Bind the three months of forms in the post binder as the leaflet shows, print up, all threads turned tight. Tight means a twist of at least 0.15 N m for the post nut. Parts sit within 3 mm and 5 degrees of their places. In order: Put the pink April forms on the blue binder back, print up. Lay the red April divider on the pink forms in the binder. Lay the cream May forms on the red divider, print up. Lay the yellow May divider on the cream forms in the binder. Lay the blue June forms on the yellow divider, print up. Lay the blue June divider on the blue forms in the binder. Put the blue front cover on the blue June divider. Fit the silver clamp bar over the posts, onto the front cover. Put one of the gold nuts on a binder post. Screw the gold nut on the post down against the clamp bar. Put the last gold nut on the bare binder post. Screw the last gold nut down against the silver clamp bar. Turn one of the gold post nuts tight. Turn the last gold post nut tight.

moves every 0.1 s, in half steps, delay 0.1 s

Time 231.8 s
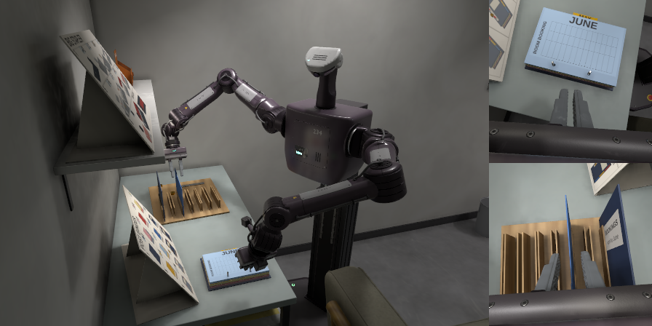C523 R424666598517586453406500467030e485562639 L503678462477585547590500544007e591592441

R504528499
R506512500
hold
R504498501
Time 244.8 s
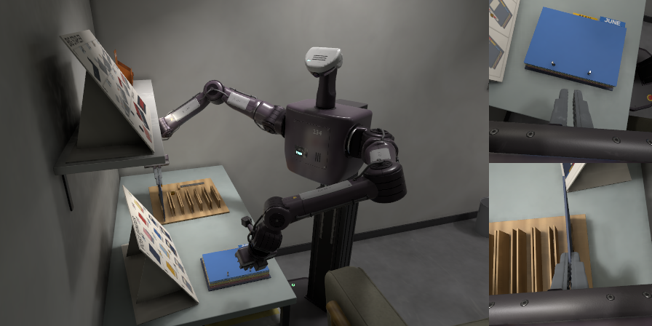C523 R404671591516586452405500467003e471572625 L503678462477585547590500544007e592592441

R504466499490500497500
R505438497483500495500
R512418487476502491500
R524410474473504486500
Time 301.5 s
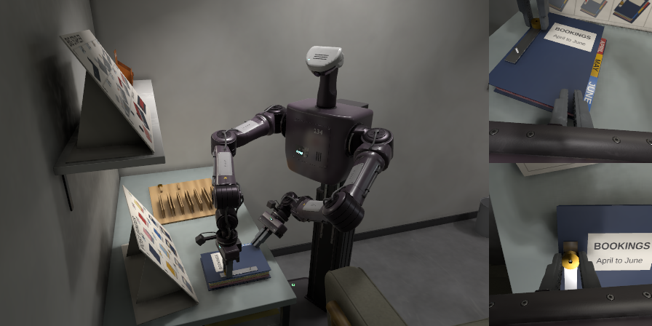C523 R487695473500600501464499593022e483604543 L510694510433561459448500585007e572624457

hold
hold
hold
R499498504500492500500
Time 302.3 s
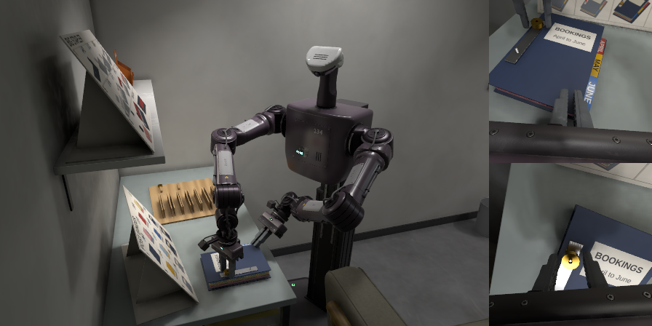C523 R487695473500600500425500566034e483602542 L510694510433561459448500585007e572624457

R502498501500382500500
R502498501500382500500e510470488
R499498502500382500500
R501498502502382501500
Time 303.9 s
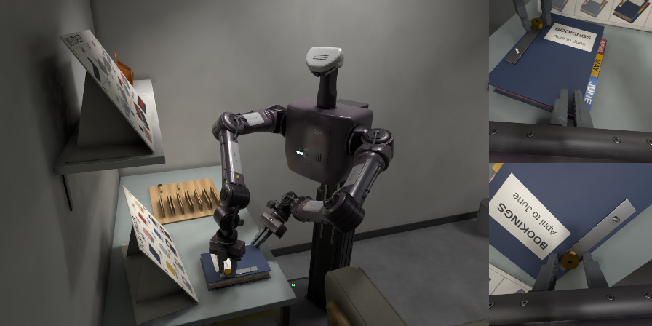C523 R487695473499600500596501473034e487586538 L510694510433561459448500585007e572624457

R499498502500382500500e503508497
R501500502500382500500e506504495
R501500502501382498500e506502495
R501498502501382498500e503504497
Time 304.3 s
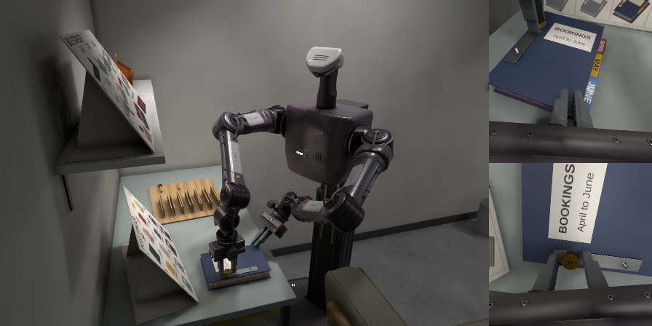C523 R487695473499600500581500558034e487586538 L510694510433561459448500585007e573624456

R501498502500382500500
R501498502500382500500e515484490
R502498501500382500500
R500500500500390500466
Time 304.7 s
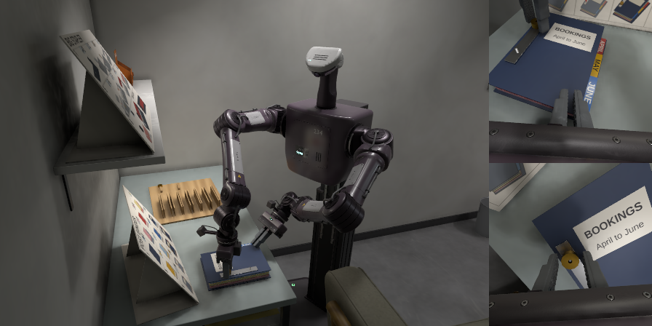C523 R487695473500600500505500600034e489584538 L510694510433561459448500585007e573624457

R499498502500432500500
R499498502500476500500
hold
hold
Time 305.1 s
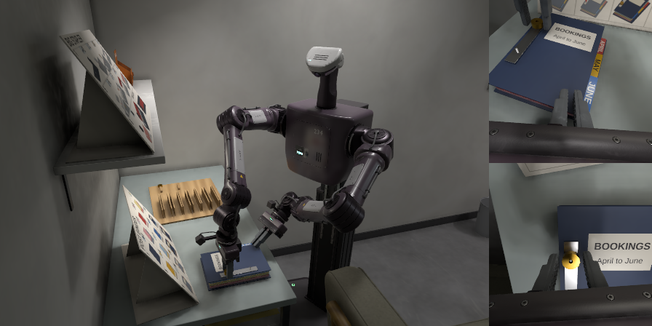C523 R487695473499600500464500593030e492580536 L510694510433561459448500585007e573624457

hold
R501500502500510500500
R501500502500552500500
R501500502500594500500
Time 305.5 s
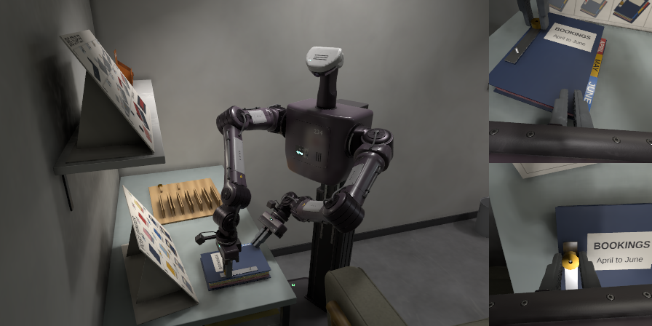C523 R487695473499600500472500596022e491580536 L510694510433561459448500585007e572624457

R502500501498614499500e473544513
R502500501498618499500
R502498501498618499500
R502498501498618499500
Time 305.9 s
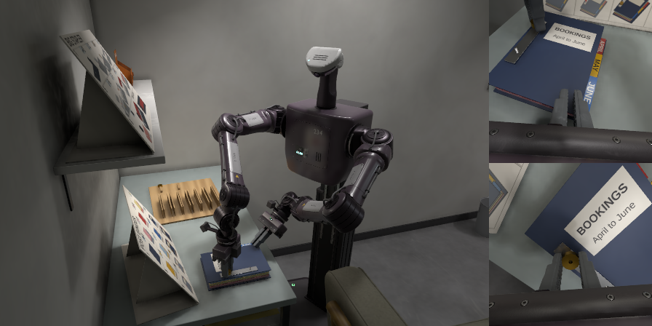C523 R487695473500600501554500584022e487588539 L510694510433561459448500585007e572624457

R502498501500618500500
R502498501499618502500
R502498501498618501500
R502498501498618501500
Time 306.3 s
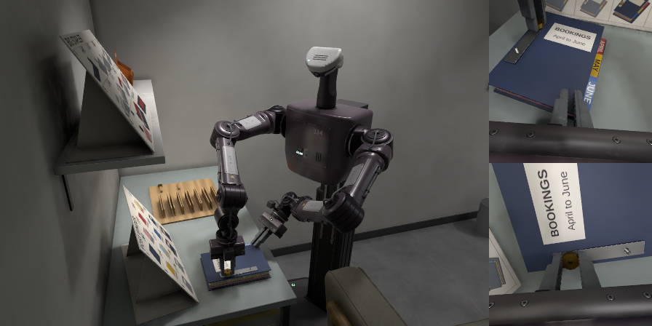C523 R487695473500600501599500511022e484595541 L510694510433561459448500585007e572624456

R502498501498618499500e497524503
R502498501500618500500e504512499
R500498500499618502500e506504495
R500498500499618502500e506500495
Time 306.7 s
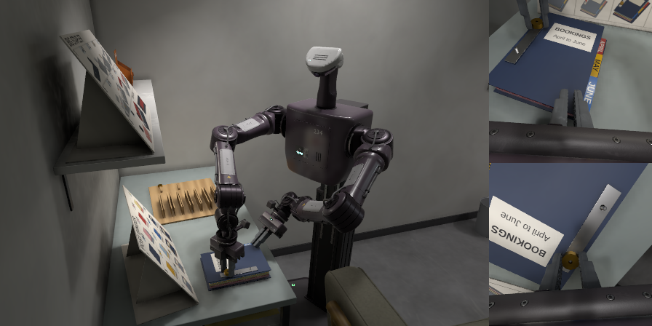C523 R487695473500600501570501429022e483600542 L510694510433561459448500585007e572624457

R500498500499618502500e506498495
R499498502499618502500e503504497
R499498502499618502500e503506497
R499498502499618502500e505498497
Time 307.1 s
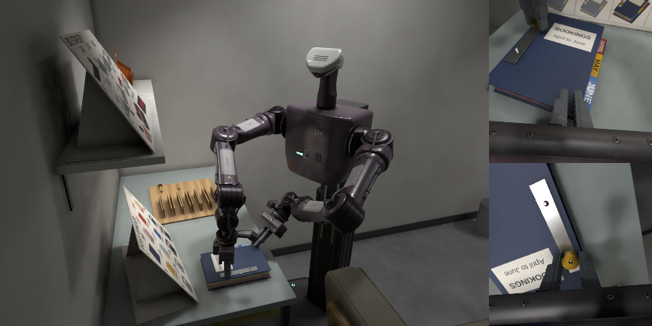C523 R487695473500600501488501401022e483600542 L510694510433561459448500585007e573625456

R499498502499618502500e505498497
R501498502499618502500e504498499
R501498502498618501500e500502500
R501498502498618501500e500502500
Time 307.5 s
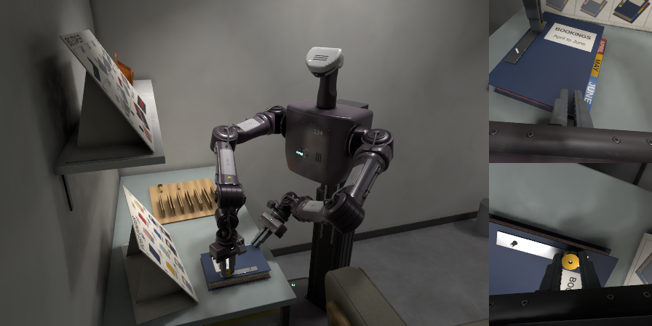C523 R487695473499600501415500447022e483599542 L510694510433561459448500585007e573624456

R501498502500618500500e505504497
R501498502500618500500e505502497
R501498502500620500500e505498497
R501498502500620500500
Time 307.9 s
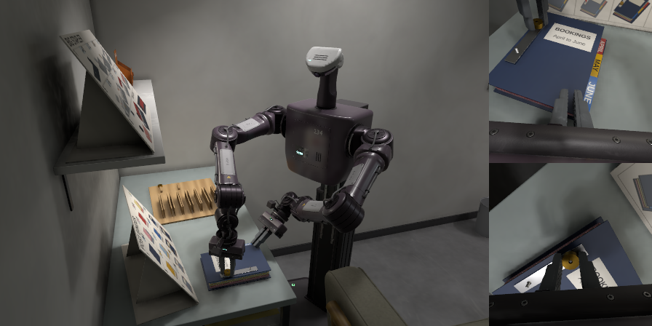C523 R487695473500600500406499533022e483600542 L510694510433561459448500585007e572624457

R501498502499618502500
R501498502499610502500
R501498502498570499500
hold
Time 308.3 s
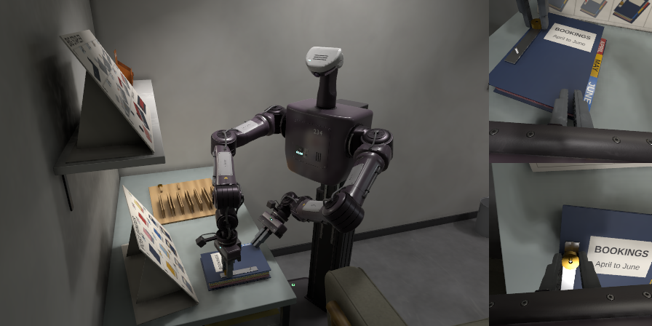C523 R487695473499600501460499592022e483604542 L510694510433561459448500585007e572624457

R501498502500504500500
hold
hold
R501498502500500500512
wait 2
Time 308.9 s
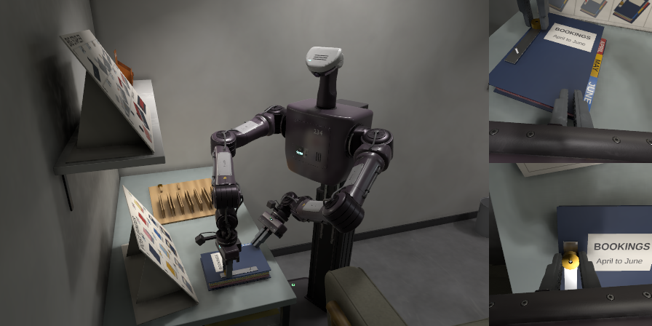C523 R487695473499600500464499593022e482604543 L510694510433561459448500585007e572624457

hold
R501498502500494500500e504492495
R499500502500458500500e504484493
R502498501500418500500
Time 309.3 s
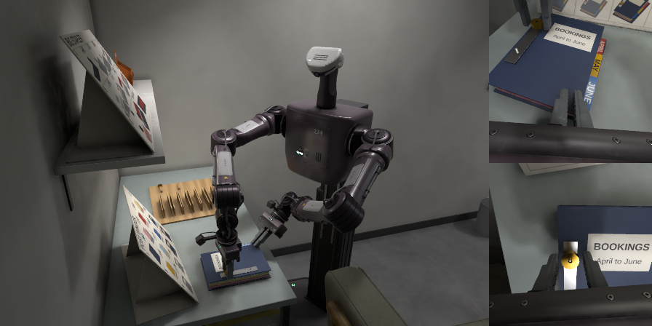C523 R487695473499600500458499591034e483604543 L510694510433561459448500585007e572624457

R502498501500400500500
R501498502500396500500
R501500502500396500500
R501500502500398500500e507474490
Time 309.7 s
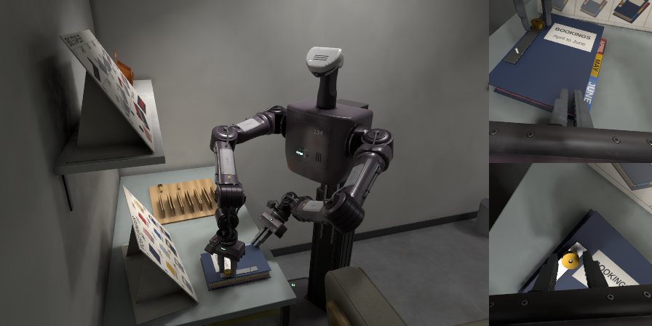C523 R487695473499600500407499538034e483599542 L510694510433561459448500585007e573624456

R501498502500398500500
R499498502502404501466
R499498502502440501500
hold
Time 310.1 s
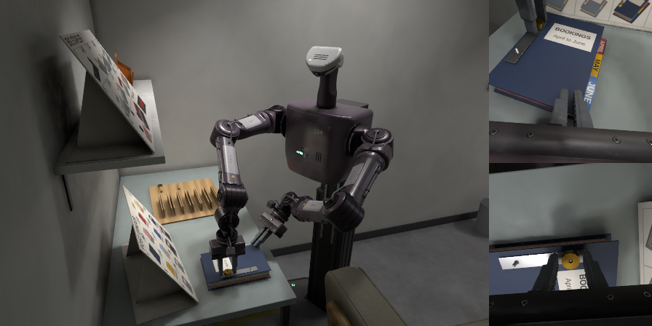C523 R487695473499600501405499468034e484594541 L510694510433561459448500585007e572624457

hold
R501500502
hold
R501500502500508500500
R501500502498544499500
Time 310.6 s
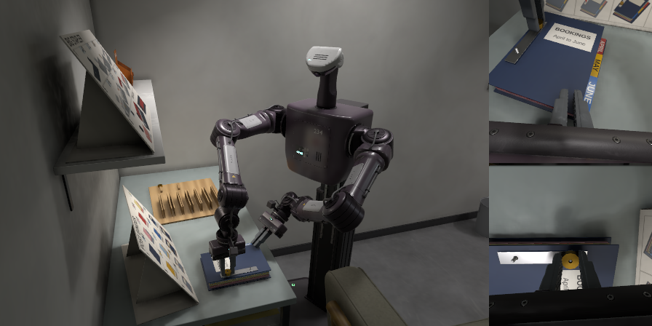C523 R487695473499600501407499464023e484593540 L510694510433561459448500585007e572624457

R501500502498582499500e495518503
R501500502500600500500
R501500502500604500500
R501500502498604499500
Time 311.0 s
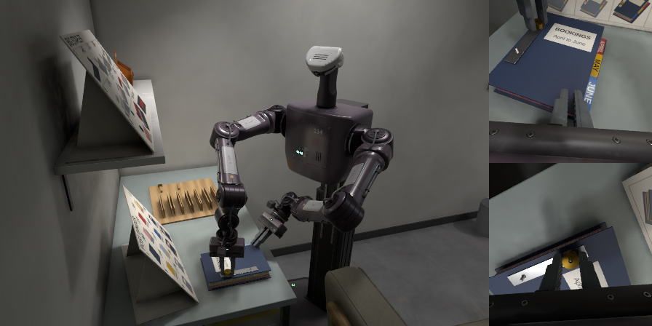C523 R487695473499600500401499515023e484596541 L510694510433561459448500585007e572624457

R501500502498604499500
R501500502498604499500e499522502
R501500502500598500500
R501500502500562500500
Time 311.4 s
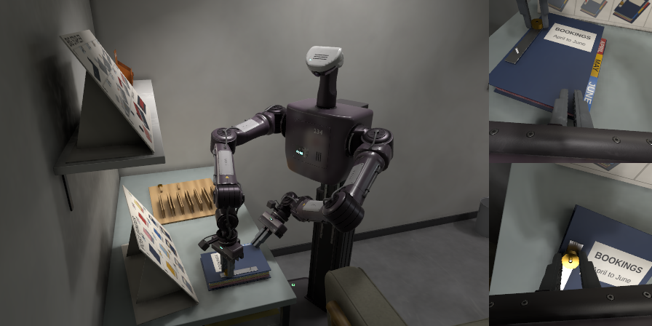C523 R487695473499600500440499580023e482602543 L510694510433561459448500585007e572624457

hold
hold
R501500502500502500500
hold
R501500502500502500511
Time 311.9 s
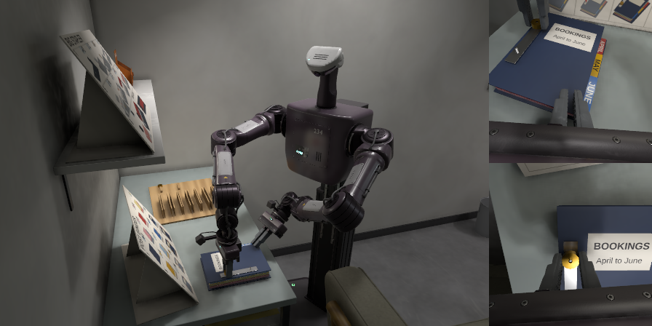C523 R487695473499600500464499593023e483604543 L510694510433561459448500585007e572624457

hold
hold
hold
R500496500
R499492502
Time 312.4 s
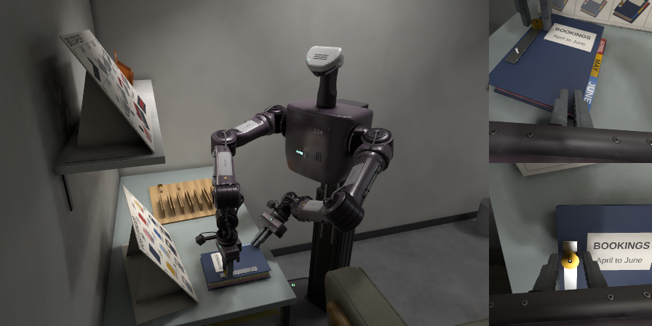C523 R487695473499600501464499593034e483604543 L510694510433561459448500585007e572624457

R499486504498496499500
R494472513496488501500
R484460527496476501500
R467456551491454502500
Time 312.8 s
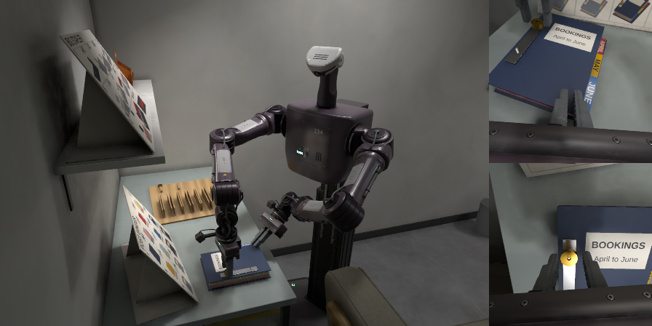C523 R486691474499600499461501592034e480602545 L510694510433561459448500585007e572624457

R452460572485434502512e429466602
R445470588487434502500e434466614
R446480593492442506500
R446486593496450507500
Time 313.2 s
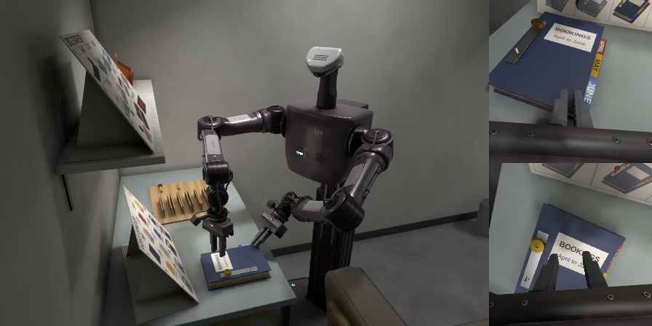C523 R477683488499599490426506567034e467595565 L510694510432561459448500585007e572624456

R448492593500458506500
R448494593502464509500
R447496595502466509500e493486588
R447496595504468509500e498486585 Le509510498
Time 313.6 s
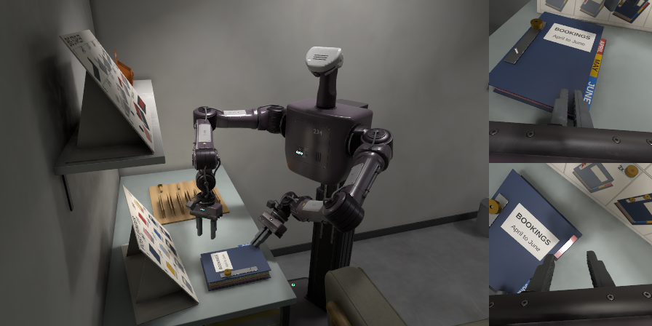C523 R465681509497599488408502539046e461592588 L509694510433561459448500585007e573624456

R448496593504470509500e503492582
R446496595504472509500
R447500597505474510500
R448498593505476510500
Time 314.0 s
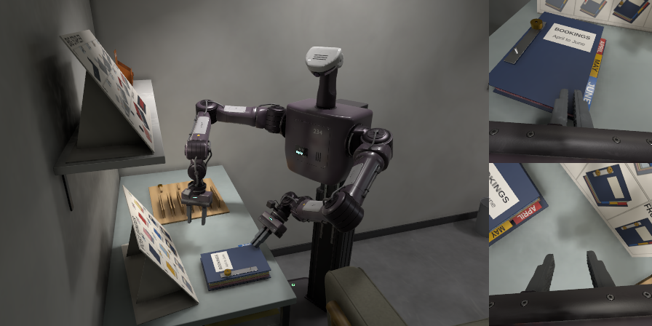C523 R452681530493599488402495517046e462590608 L509694510433561459448500585007e572624457

R448498593505476510500
R447498595505474510500
R447500595505474512500
R447500595505476510500
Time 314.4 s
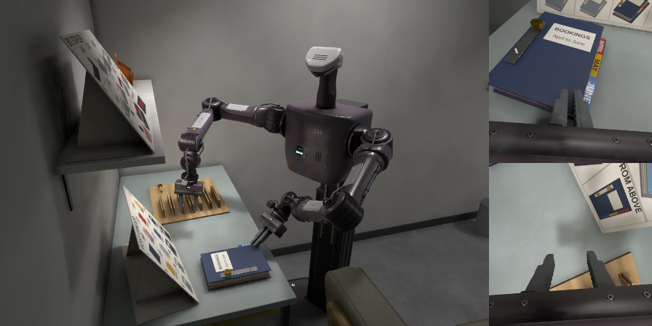C523 R441680551488599490401488497046e467591626 L509694510433561459448500585007e572624457

R448500593507476510500
R448500593507474510500
R447502595509474511500
R447504595512474510500
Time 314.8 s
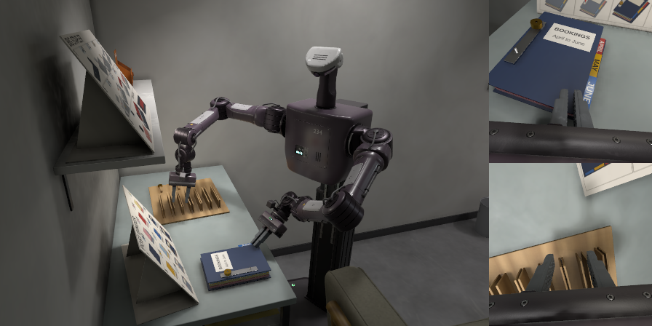C523 R429681572483598492404481478046e476595640 L509694510433561459448500585007e572624457

R447504595512472510500
R447504595512470510500
R449506596514470510500
R447508595516470509500
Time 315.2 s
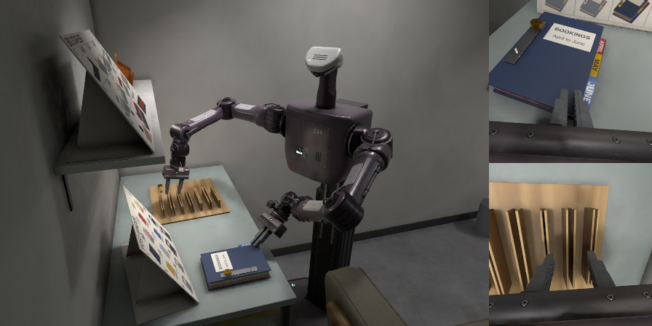C523 R417682594477597496413478457046e482597648 L509694510433561459448500585007e573624456

R449510598518470509500e512508508
R447510595520468510500e508508507
R449512596524466511500e504504501
R447514595526464512500e501500498
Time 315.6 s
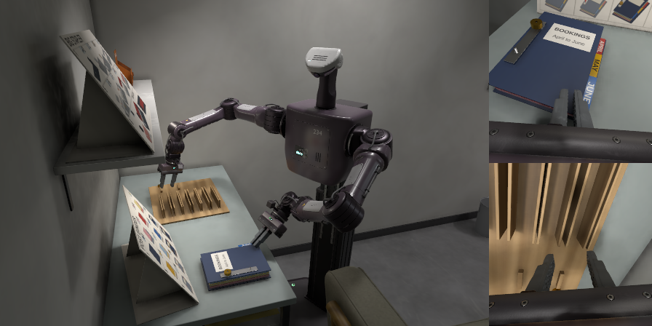C523 R405685615471596502427480435046e486598651 L509694510433561459448500585007e573625456

R449520596528462510500e495498494
R450524594528462510500e492498491
R452528588526464510500e487500488
R460532572522470509500
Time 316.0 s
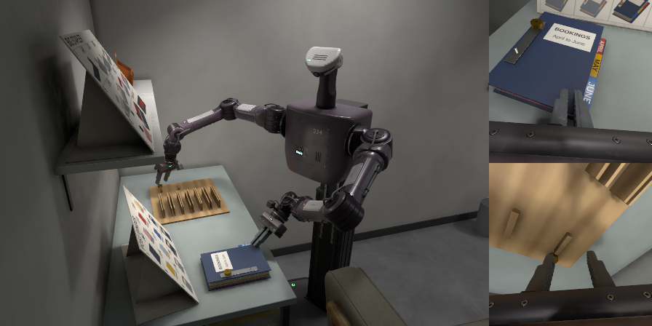C523 R393690637462592512449490414046e485598651 L509694510433561459448500585007e573624456

R470532552517476507500
R484524527509486505500
R495516509
R502506501
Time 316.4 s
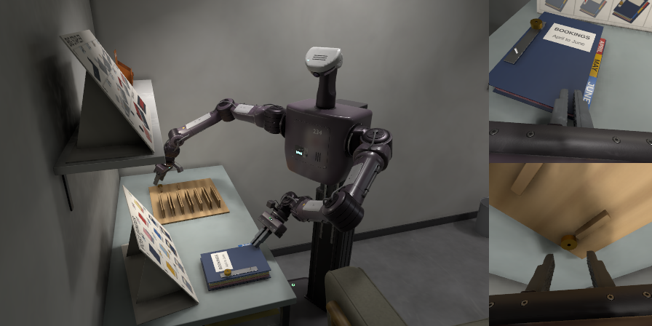C523 R386697649456588516465500406046e482598648 L509694510433561459448500585007e573624456

R504500499
hold
hold
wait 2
R505498497
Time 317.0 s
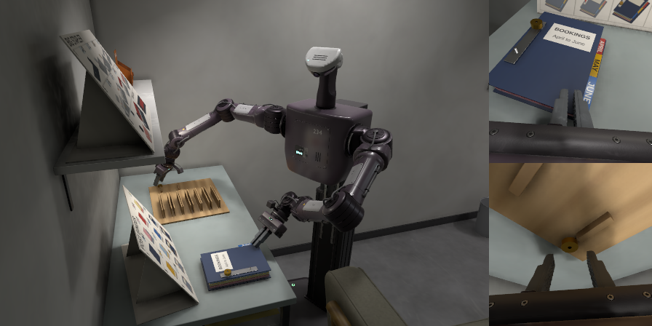C523 R386698649455588516465500406046e482598647 L509694510433561459448500585007e573624456

hold
R502496499
R502496499
hold
hold
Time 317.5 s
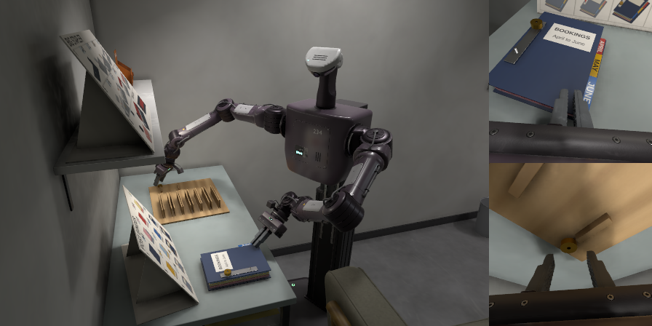C523 R386698649455588516466500406046e482598647 L509694510433561459448500585007e573624456

R504506499500498500495
R506514500
R506516500
R505514497
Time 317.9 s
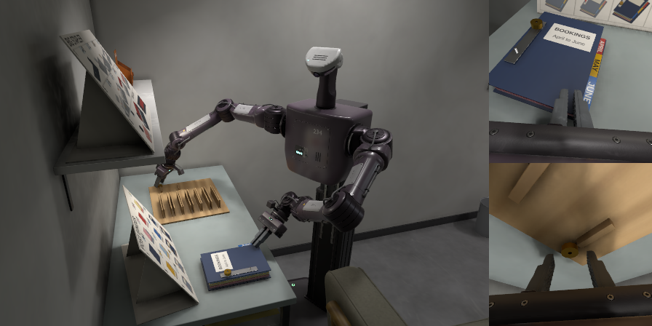C523 R387700649455588516466500406046e481598647 L509694510433561459448500585007e573624456

hold
hold
hold
R504498501500500500460
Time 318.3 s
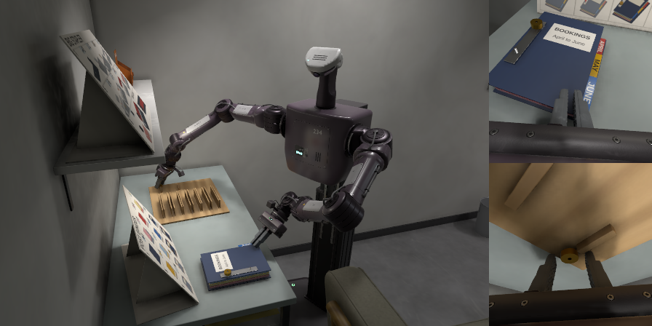C523 R387702649455588516466500406041e481599646 L509694510433561459448500585007e573624456

hold
hold
R502498499
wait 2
R502492499
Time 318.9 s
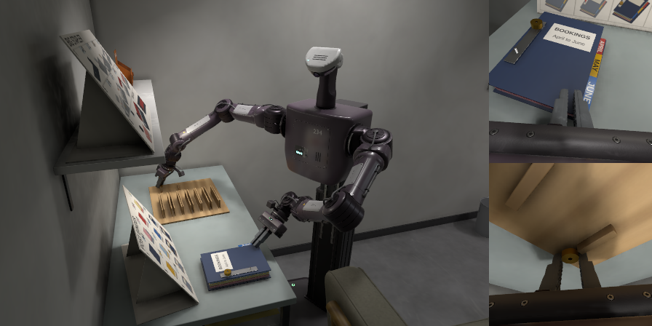C523 R387702649455588516466500406023e481599646 L509694510433561459448500585007e573624456

R505482497
R510462495498500499500
R520446487495498496500
R544442469490496491500
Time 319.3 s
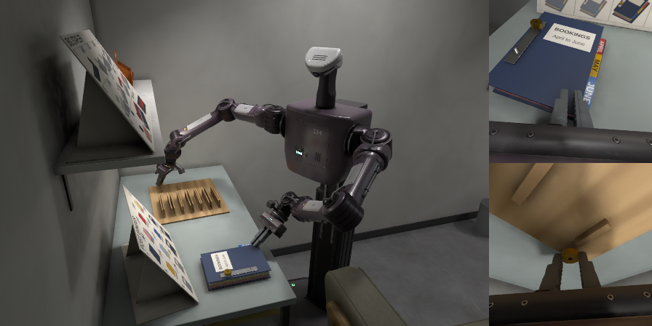C523 R388696648456589515467499406023e483598649 L509694510433561459448500585007e573624456

R564444450485492487500
R573460429482490489500
R574476417482492489500
R572486410484492491500
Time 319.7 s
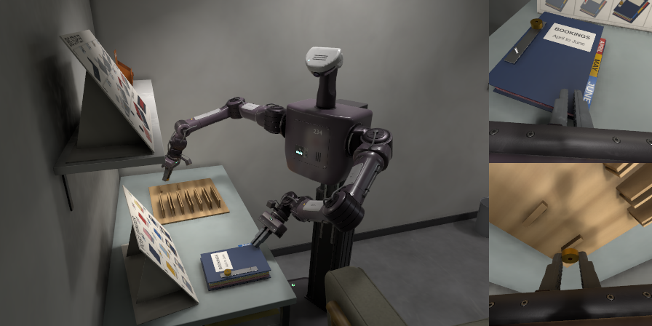C523 R402686635462593502472491405023e493598657 L510694510433561459448500585007e573624456

R570490410484492491500
R568492409484490491500
R568492407484490491500
R568492407483492493500e511506505
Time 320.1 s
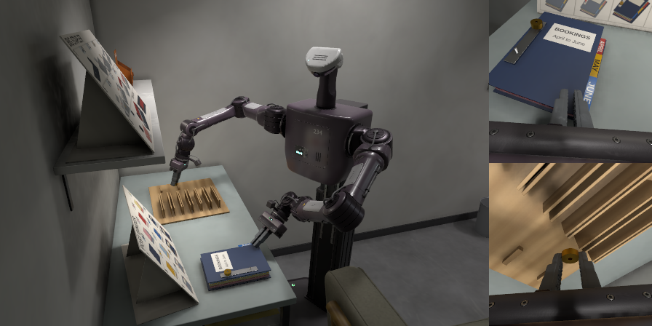C523 R416684616469594489477481404023e499598660 L509694510433561459448500585007e573624456

R567492407483492493500e504508501
R567494407484492491500e500506500
R566496409486492492500e493506496
R566494409485492494500
